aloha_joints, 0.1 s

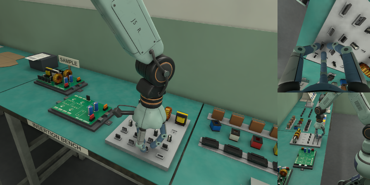R joints 26 22 114 7 36 -32, 374 -196 23, 0 0 -100, 100 0 0, 21, tips 0 -19 147, 16 9 147, -16 9 146. Torso joints 204. Base. Camera -18 -348 432, 79 38 -48, 47 -88 6
[0.457, 0.380, 1.984, 0.130, 0.621, -0.555, 0.15, 0.000, -0.019, 0.147, 0.016, 0.009, 0.147, -0.016, 0.009, 0.146, 0.204, 0.000, 0.000, 0.000]

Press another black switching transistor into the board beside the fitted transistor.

[0.456, 0.384, 1.985, 0.131, 0.617, -0.555, 0.08, 0.000, -0.014, 0.147, 0.011, 0.006, 0.147, -0.012, 0.007, 0.146, 0.204, 0.000, 0.000, 0.000]
